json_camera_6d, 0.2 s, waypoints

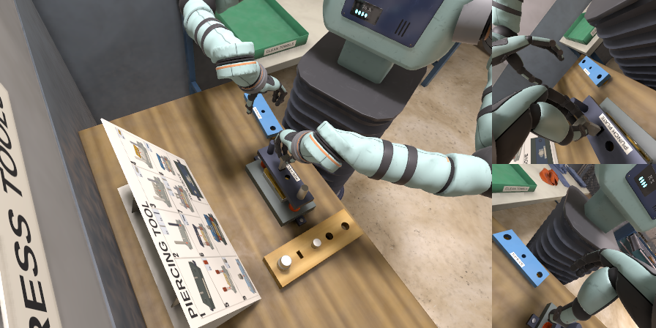R 43 -147 749, -9 53 84, 87 -37 32, 65, tips 13 1 104, 20 78 106, 5 78 105. L 96 -17 720, -9 53 85, 47 77 -43, 9, tips 13 -29 104, 19 -50 105, 5 -50 105. Base. Camera 741, 9 -53 -85
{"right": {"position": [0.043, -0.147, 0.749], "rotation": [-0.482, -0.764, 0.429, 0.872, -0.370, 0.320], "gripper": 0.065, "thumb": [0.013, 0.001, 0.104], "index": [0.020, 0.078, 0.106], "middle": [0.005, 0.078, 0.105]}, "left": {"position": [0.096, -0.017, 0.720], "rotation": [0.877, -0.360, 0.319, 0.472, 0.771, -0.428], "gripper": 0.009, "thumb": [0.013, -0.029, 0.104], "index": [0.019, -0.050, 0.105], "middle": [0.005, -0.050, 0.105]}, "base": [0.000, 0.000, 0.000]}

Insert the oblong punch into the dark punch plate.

{"right": {"position": [0.044, -0.146, 0.749], "rotation": [-0.490, -0.761, 0.425, 0.867, -0.375, 0.327], "gripper": 0.065, "thumb": [0.013, 0.001, 0.104], "index": [0.020, 0.078, 0.106], "middle": [0.005, 0.078, 0.105]}, "left": {"position": [0.097, -0.012, 0.729], "rotation": [0.877, -0.364, 0.313, 0.472, 0.772, -0.426], "gripper": 0.000, "thumb": [0.015, -0.043, 0.099], "index": [0.019, -0.043, 0.103], "middle": [0.004, -0.043, 0.102]}, "base": [0.000, 0.000, 0.001]}
